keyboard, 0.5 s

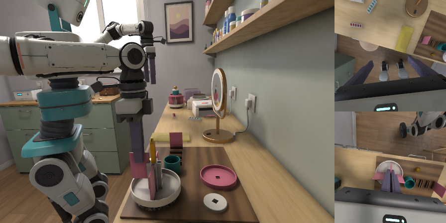R -88 234 423, -1 100 0, 10 0 99, 3. L -95 71 928, 0 100 0, 33 0 -95, 128. Base. Camera 361, -1 25 97, 100 5 0

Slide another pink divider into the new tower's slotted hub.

R> f26
